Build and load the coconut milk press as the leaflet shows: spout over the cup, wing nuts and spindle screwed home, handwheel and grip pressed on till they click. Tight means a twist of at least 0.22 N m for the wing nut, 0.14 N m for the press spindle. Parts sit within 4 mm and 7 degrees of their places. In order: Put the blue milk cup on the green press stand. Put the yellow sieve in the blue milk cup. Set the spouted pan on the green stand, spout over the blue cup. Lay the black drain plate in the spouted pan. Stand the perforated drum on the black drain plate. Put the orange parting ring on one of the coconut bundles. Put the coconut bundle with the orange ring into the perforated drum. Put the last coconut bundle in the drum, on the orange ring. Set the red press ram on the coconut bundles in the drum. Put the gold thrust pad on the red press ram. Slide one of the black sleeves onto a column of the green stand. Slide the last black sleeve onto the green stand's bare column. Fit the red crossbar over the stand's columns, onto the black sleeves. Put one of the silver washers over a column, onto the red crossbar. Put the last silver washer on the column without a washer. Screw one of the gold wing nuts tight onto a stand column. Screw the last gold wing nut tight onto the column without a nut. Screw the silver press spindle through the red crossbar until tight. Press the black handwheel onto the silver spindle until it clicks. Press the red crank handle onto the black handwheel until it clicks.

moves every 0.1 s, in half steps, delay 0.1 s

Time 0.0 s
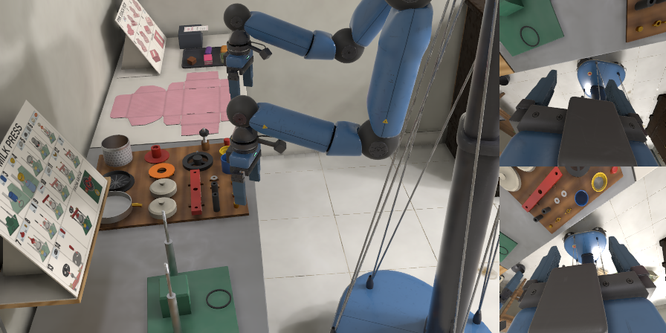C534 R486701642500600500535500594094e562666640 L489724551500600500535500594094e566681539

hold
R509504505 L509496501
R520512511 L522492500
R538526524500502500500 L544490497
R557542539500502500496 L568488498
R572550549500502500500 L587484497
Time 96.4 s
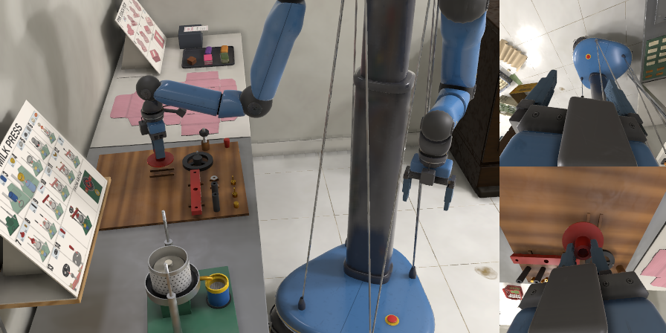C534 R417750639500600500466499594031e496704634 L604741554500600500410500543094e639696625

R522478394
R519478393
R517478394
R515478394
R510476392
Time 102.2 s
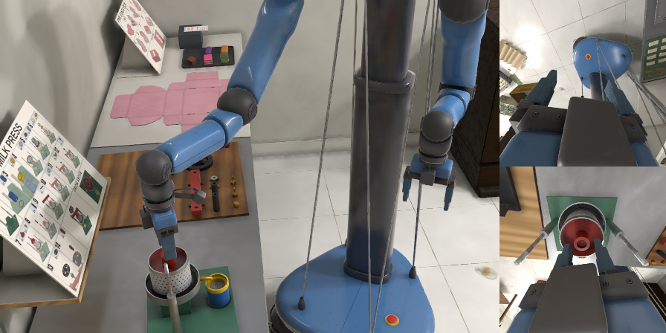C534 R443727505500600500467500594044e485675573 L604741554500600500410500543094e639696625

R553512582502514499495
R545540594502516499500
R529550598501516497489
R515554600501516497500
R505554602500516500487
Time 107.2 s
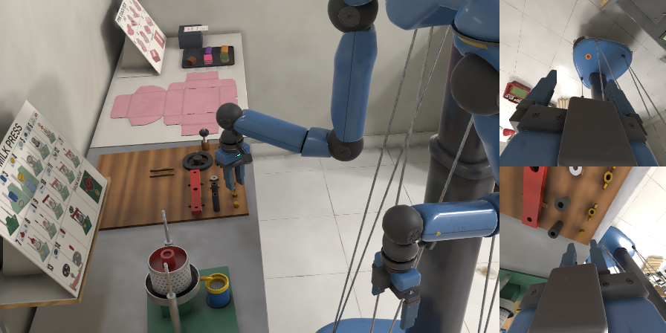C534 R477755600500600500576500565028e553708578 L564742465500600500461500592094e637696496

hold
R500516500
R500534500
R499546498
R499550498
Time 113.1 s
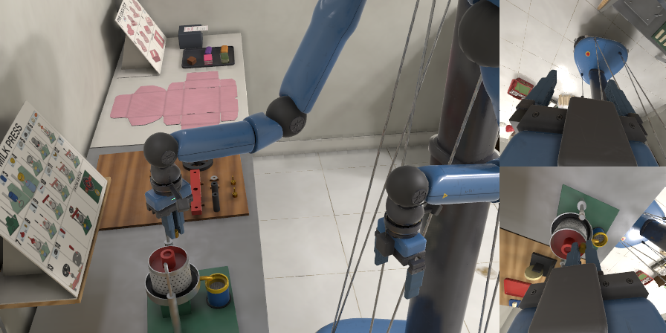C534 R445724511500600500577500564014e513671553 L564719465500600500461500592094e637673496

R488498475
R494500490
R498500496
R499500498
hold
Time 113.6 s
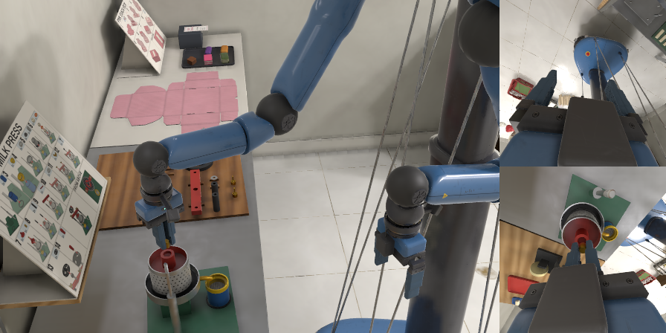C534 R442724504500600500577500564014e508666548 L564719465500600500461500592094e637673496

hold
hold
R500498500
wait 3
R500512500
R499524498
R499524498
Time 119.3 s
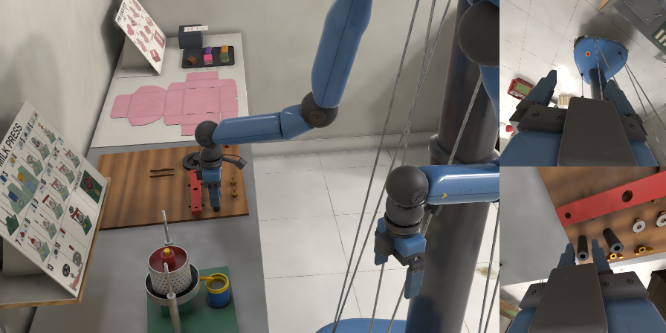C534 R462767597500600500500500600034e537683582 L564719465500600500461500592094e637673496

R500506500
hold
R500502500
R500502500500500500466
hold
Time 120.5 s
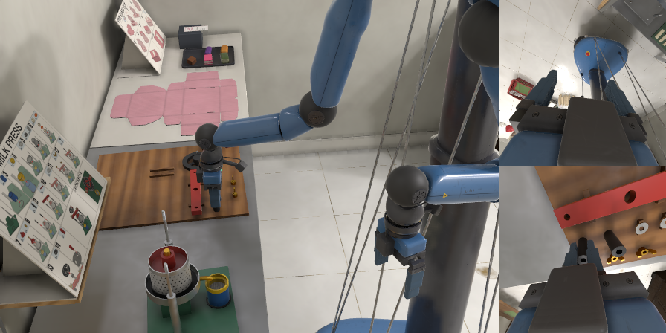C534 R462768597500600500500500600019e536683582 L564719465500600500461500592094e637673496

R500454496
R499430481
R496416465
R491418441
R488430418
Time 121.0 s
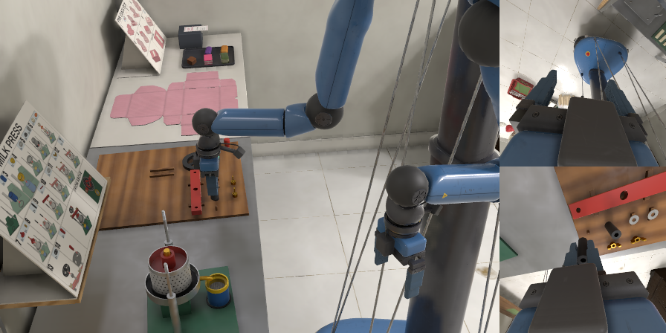C534 R461752592500600501500499600019e540683580 L564719465500600500461500592094e637673496

R484438407
R482444404
R481448400
R481450400
R481450400
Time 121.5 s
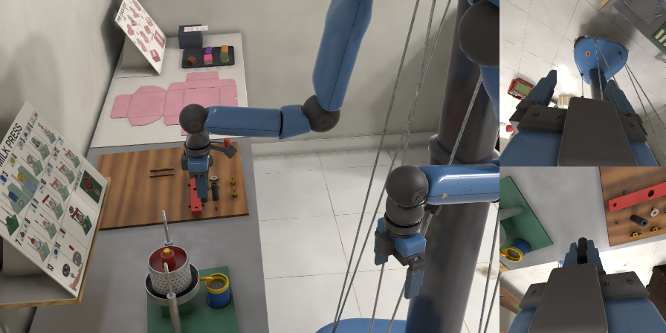C534 R457736566500600501500499600019e537683576 L564719465500600500461500592094e637673496

R481450400
R480452398
R478454399
R478456399
R480456398
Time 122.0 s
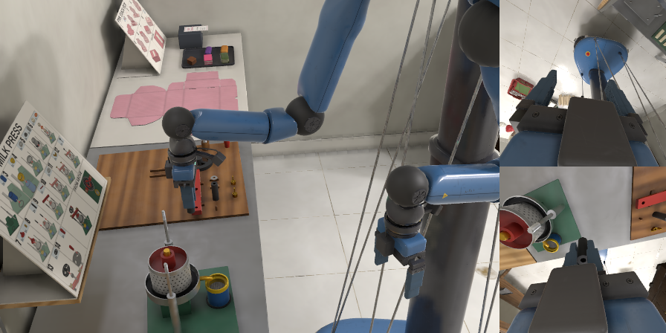C534 R451723539500600501500499600019e526680568 L564719465500600500461500592094e637673496

R482460397498500501500
R481462395
R481466395
R480468394
R482470393
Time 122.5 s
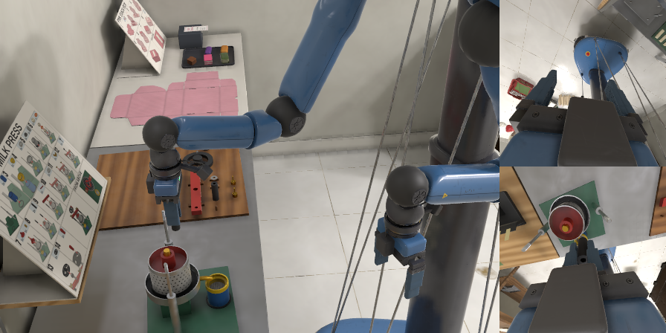C534 R446713510500600501501499600019e514671553 L564719465500600500461500592094e637673496

R483472395
R486478407
R487482421
R492490443
R495496465
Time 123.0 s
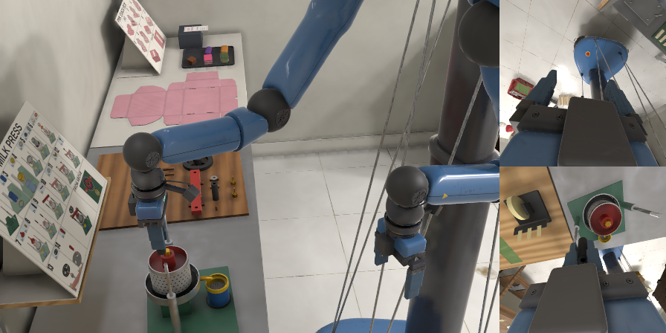C534 R442707485500600500500500600019e504657536 L564719465500600500461500592094e637673496

R498500486
R498500494
R499500498
hold
hold
hold
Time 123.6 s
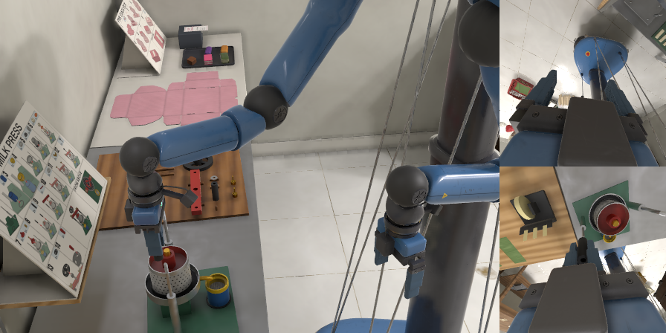C534 R442707481500600500500500600019e502653533 L564719465500600500461500592094e637673496

hold
R513508499
R523516499
R517518500
R506514500
R500514500
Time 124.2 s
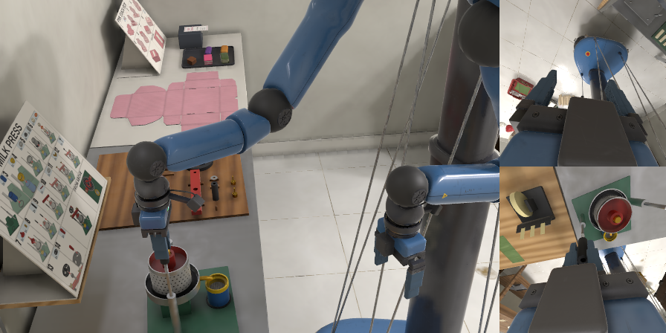C534 R445710481500600500500500600019e505656534 L564719465500600500461500592094e637673496

R500516500
R500520500
R501528502
R501544502
R500556500
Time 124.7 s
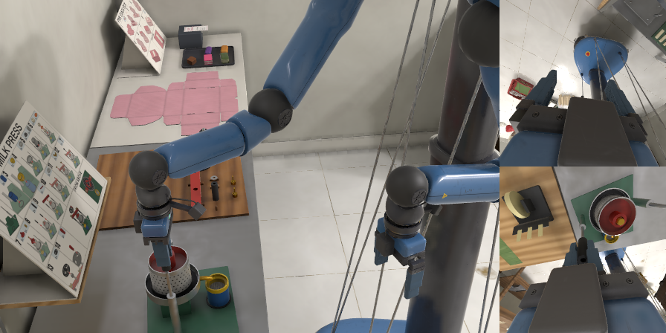C534 R445715481500600500500500600019e505656534 L564719465500600500461500592094e637673496

R500560500
R500560500
R500552500
R500538500
R500524500
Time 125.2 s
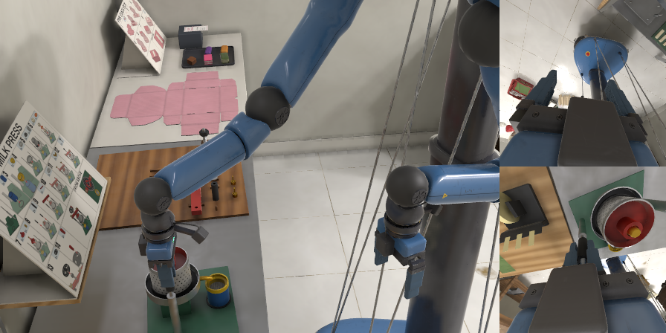C534 R445731481500600500500500600019e503654532 L564719465500600500461500592094e637673496

R500512500
R500506500
R500504500
R500502500
hold
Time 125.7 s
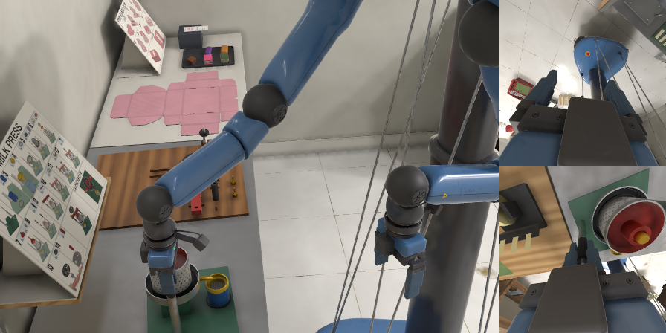C534 R445735481500600500500500600019e502652531 L564719465500600500461500592094e637673496

hold
R500500500500500500515
hold
hold
hold
hold
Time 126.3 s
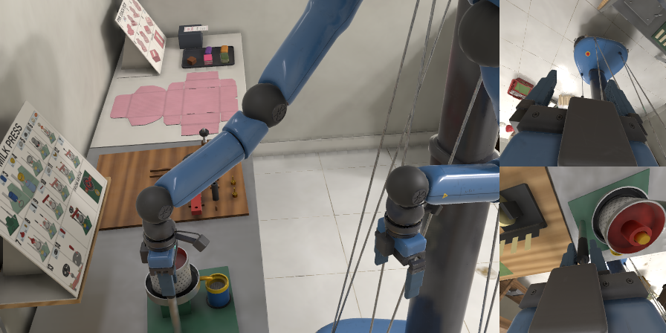C534 R445736481500600500500500600034e502651531 L564719465500600500461500592094e637673496

hold
R501494502
R501474502
R502448499
R500420500
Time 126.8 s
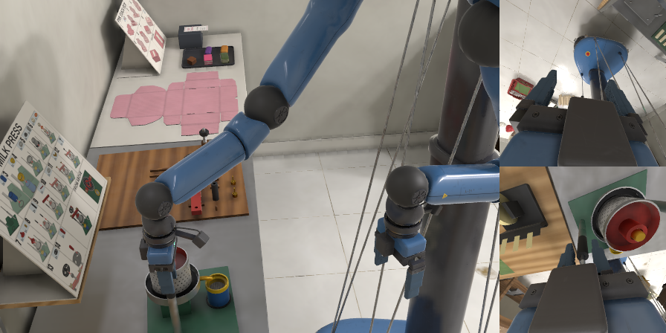C534 R445732481500600500500500600034e503653532 L564719465500600500461500592094e637673496

R502402504
R505400522
R510412546
R515444578
R517476601
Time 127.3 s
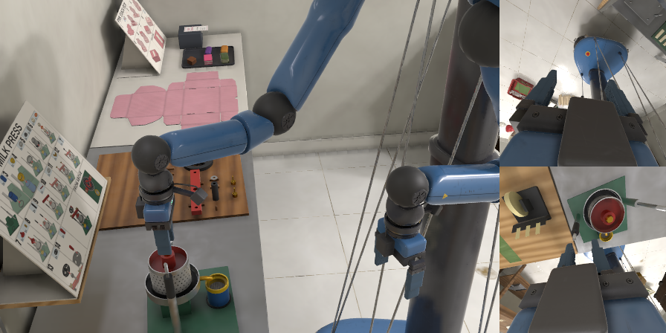C534 R446707488499600499500501600034e507660537 L564719465500600500461500592094e637673496

R519502611
R517516612
R516528608
R515536606
R514542604
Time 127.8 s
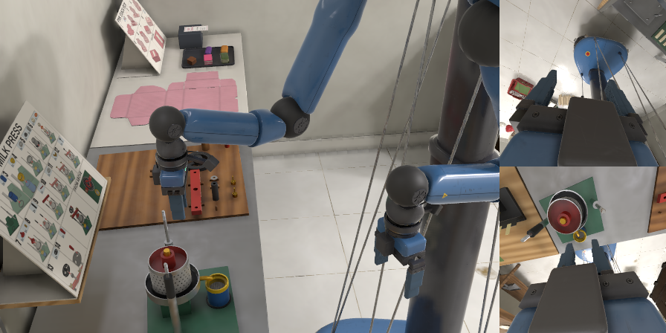C534 R451710517500600499500501600034e516673555 L564719465500600500461500592094e637673496

R514544602
R513546601
R512548599
R510550599
R510552599
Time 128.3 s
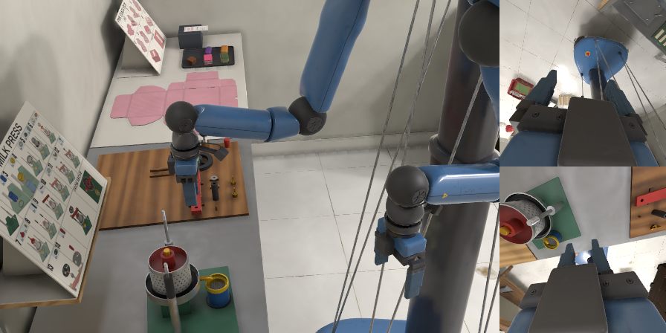C534 R454723545500600499500501600034e528680568 L564719465500600500461500592094e637673496

R510550598
R510550598
R510548599
R511548601
R511546601
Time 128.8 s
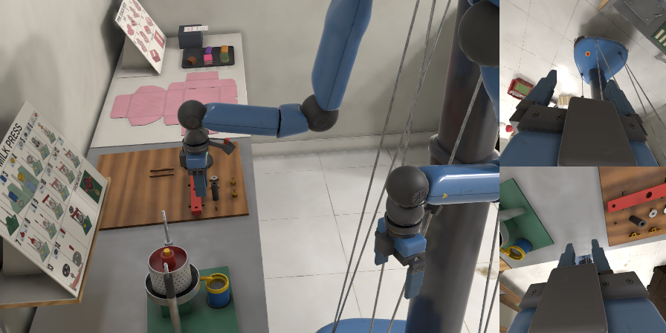C534 R457737572500600499500501600034e536683576 L564719465500600500461500592094e637673496

R511544601
R511542601
R510540599
R508536589
R506532578
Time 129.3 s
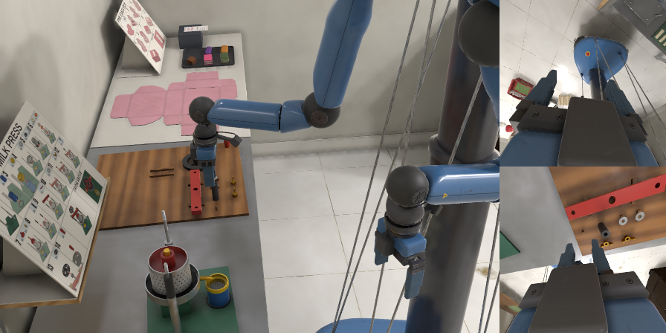C534 R460749600500600499500501600034e538683581 L564719465500600500461500592094e637673496

R503524555
R503514533
R500506515
R500502504
hold
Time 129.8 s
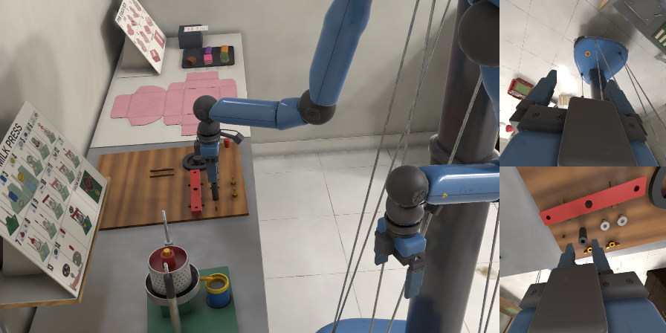C534 R461754611500600500500500600034e536682585 L564719465500600500461500592094e637673496

hold
hold
R500520500
R500540500
R500552500
R500552500
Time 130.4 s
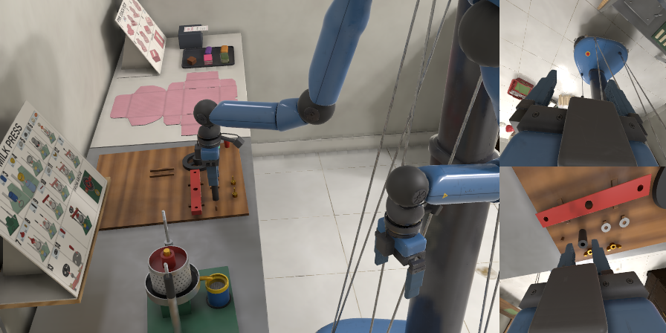C534 R461758611500600500500500600034e535682585 L564719465500600500461500592094e637673496

R500540500
R500524500
R500512500
R500506500
hold
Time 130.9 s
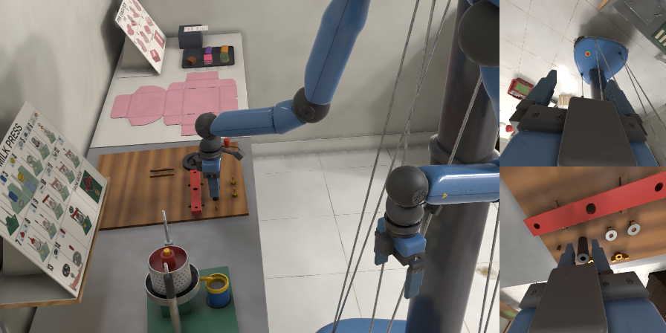C534 R461768611500600500500500600034e532681586 L564719465500600500461500592094e637673496

R500502500
R500500500500500500466
hold
hold
R500500500
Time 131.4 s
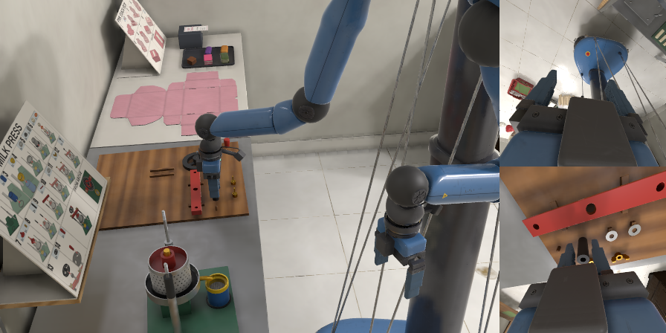C534 R461768611500600500500500600034e532681586 L564719465500600500461500592094e637673496

hold
hold
hold
hold
R500480500
R498458496
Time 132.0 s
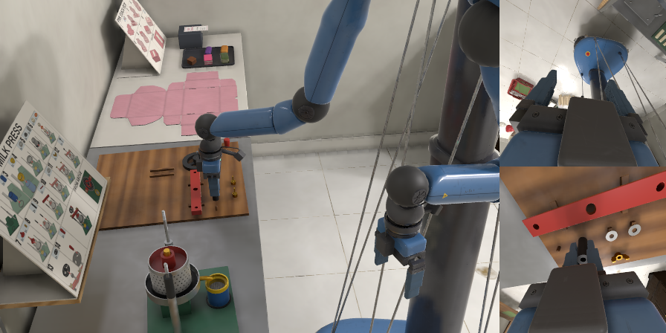C534 R461768611500600500500500600019e532681586 L564719465500600500461500592094e637673496

R495436478
R487420458
R483416442
R478420431
R473426424
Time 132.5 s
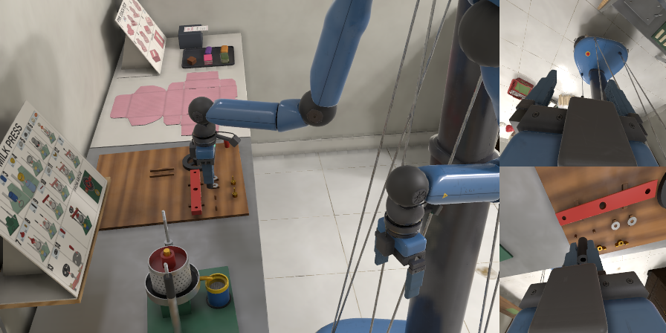C534 R458748601500600500500500600019e536683583 L564719465500600500461500592094e637673496

R470428421
R469432418
R469438413
R469442409
R471444408
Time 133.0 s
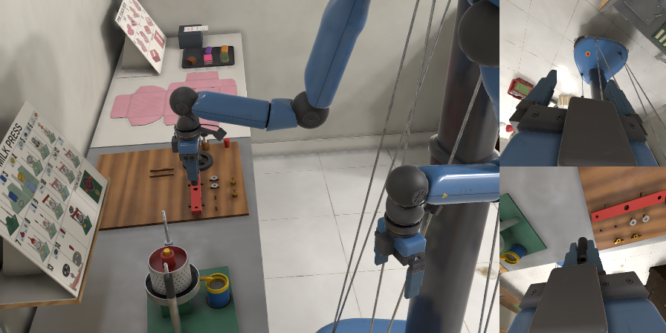C534 R450730579500600500500500600019e530681579 L564719465500600500461500592094e637673496

R470446406
R470450406
R472452405
R472452405
R472452405
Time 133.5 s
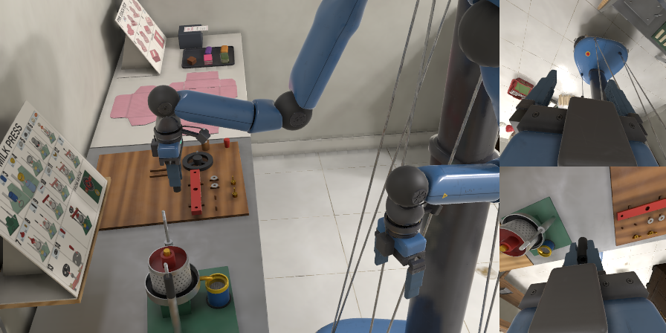C534 R442716553500600500500500600019e519677571 L564719465500600500461500592094e637673496

R474456405
R477464412
R481472426
R486486450
R492500469
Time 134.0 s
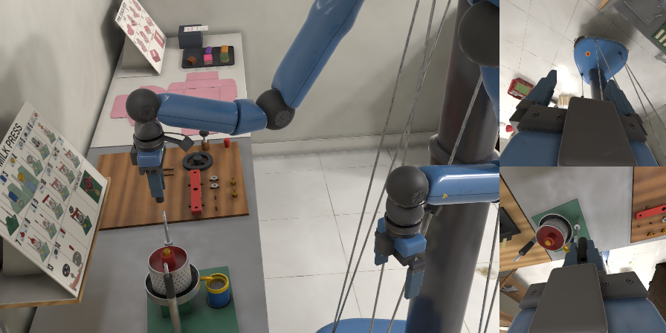C534 R436706530500600500500500600019e508670559 L564719465500600500461500592094e637673496

R497504486
R500500494
hold
R500500500
hold
R500500500
hold
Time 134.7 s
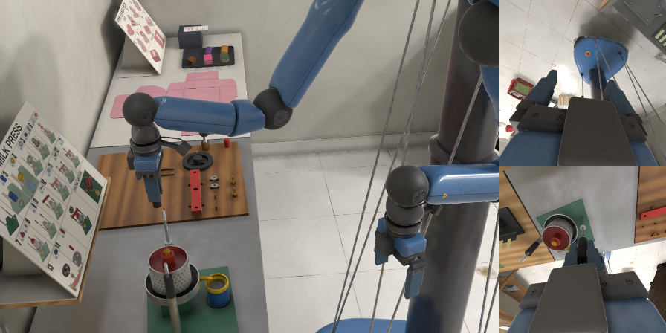C534 R435707527500600500500500600019e506668557 L564719465500600500461500592094e637673496

hold
R513508499
R522516500
R517518500
R506514500
R500514500
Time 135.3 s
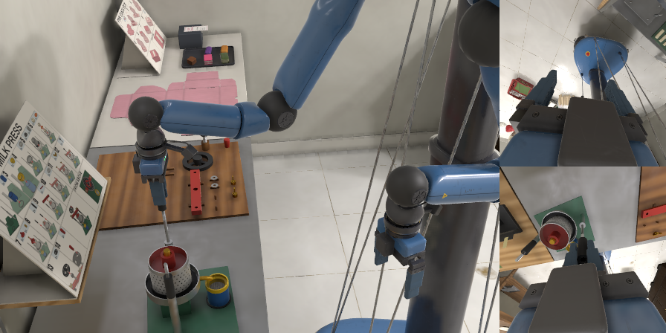C534 R438710526500600500500500600019e509670558 L564719465500600500461500592094e637673496

R500514500
R500520500
R500530500
R500544500
R500556500
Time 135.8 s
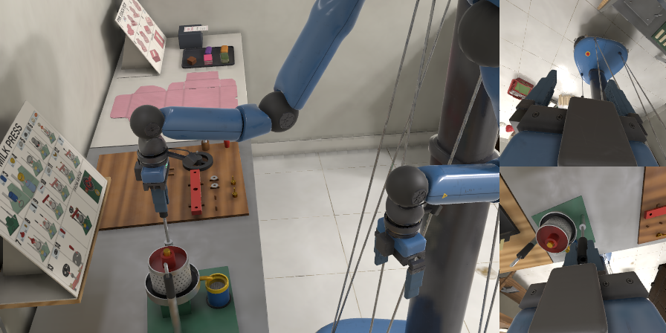C534 R438715526500600500500500600019e510671558 L564719465500600500461500592094e637673496

R500562500
R500560500
R500550500
R501538502
R501524502
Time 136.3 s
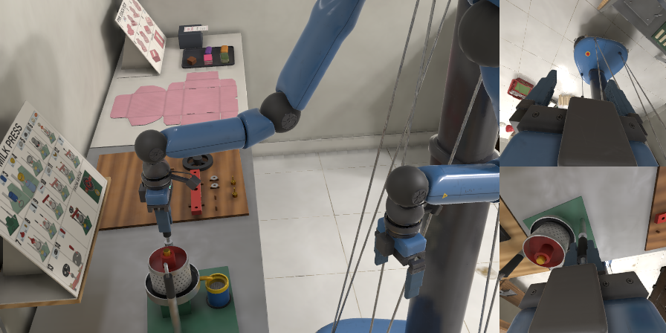C534 R438731526500600500500500600019e511671559 L564719465500600500461500592094e637673496

R502514499
R500506500
R500504500
hold
hold
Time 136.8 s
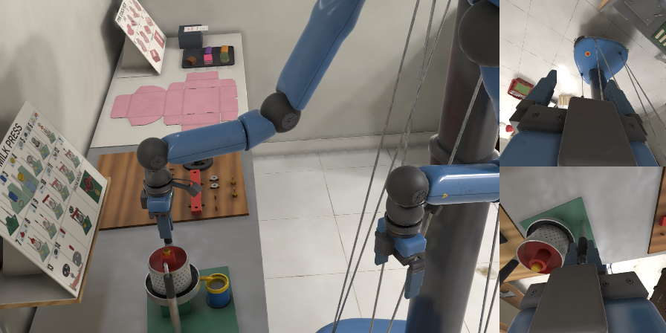C534 R438735526500600500500500600019e511671559 L564719465500600500461500592094e637673496

hold
R500500500500500500515
hold
hold
hold
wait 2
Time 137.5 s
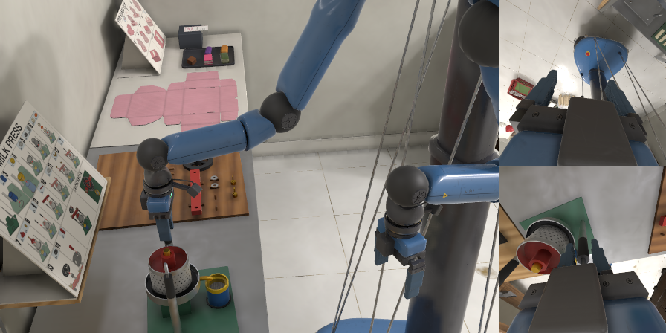C534 R438735526500600500500500600034e511671559 L564719465500600500461500592094e637673496

R500486500
R502462499
R500434500
R501408502
R492398512500508500500
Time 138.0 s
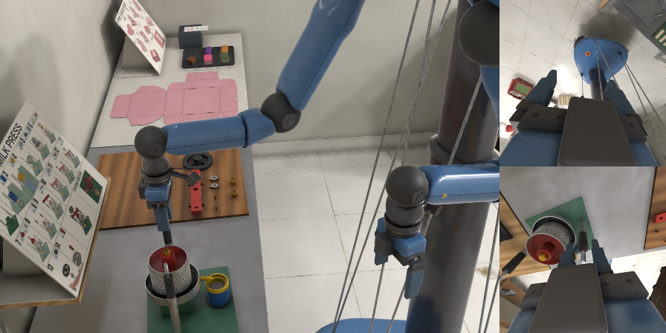C534 R438725526500600500500500600034e511671559 L564719465500600500461500592094e637673496

R477402529500520500500
R471424555501532497500
R471458583501536497500
R477490602500538500504
R490514608500538500500
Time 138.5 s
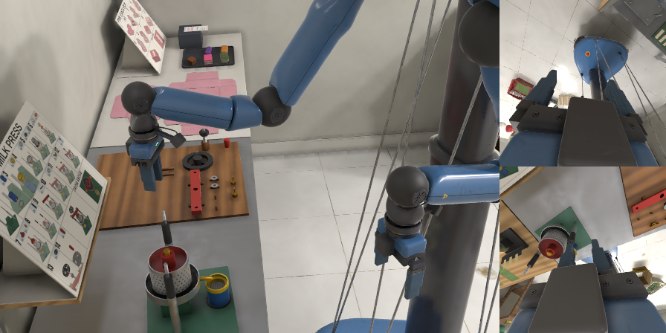C534 R432705541500600500525500597034e506669562 L564719465500600500461500592094e637673496

R498530607500538500508
R503538602502538499500
R508544598502538499511
R511548597500538500500
R514552598501538502509
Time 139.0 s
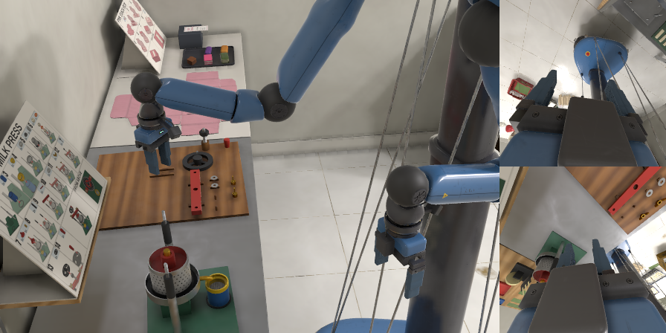C534 R432715569501600500558500582043e509673574 L564719465500600500461500592094e637673496

R518552596503538501500
R521554593502536499500
R524556592500536500500
R527560588501538502500
R528564584501538502500
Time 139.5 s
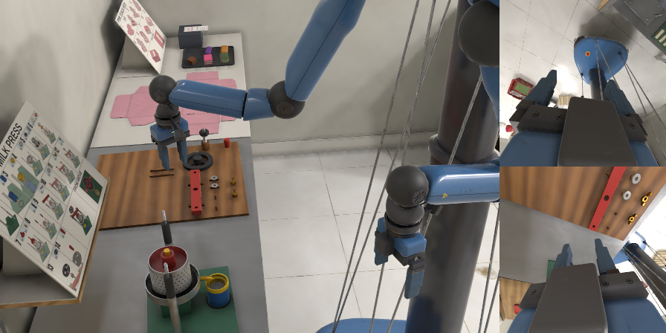C534 R438730595500600500583500556045e516676583 L564719465500600500461500592094e637673496

R527570577500538500500
R526578569502538499500
R522584558502536499500
R516584543501534502500
R511574526501528502500
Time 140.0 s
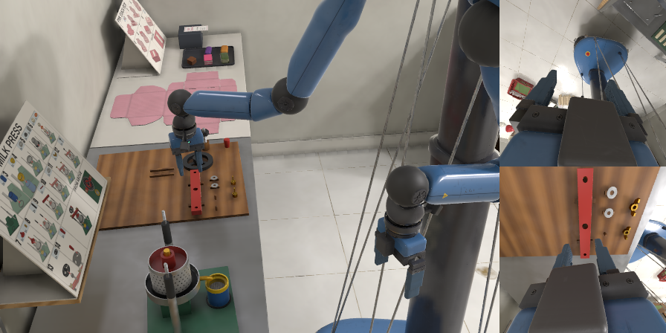C534 R444752614501600499597500523045e518677589 L564719465500600500461500592094e637673496

R505556511503520501500
R502534504502512499500
R500514500500506500500
hold
R500500500
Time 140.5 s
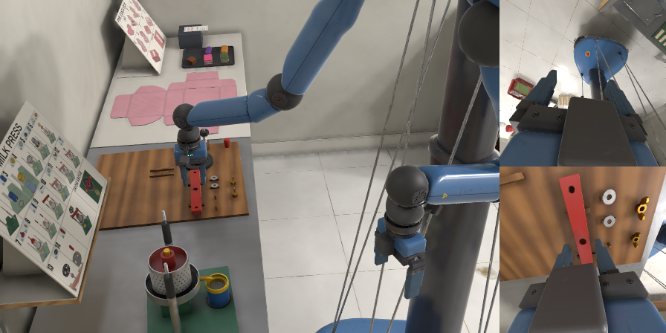C534 R445763617500600500600500509045e515675592 L564719465500600500461500592094e637673496

hold
hold
R501518497
R501536497
R500538500
R498528501
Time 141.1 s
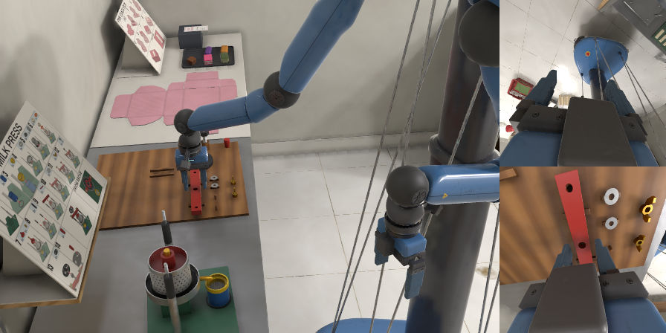C534 R446768617500600500600500509045e513674592 L564719465500600500461500592094e637673496

R500518500
R500510500
R502506499
hold
R500500500
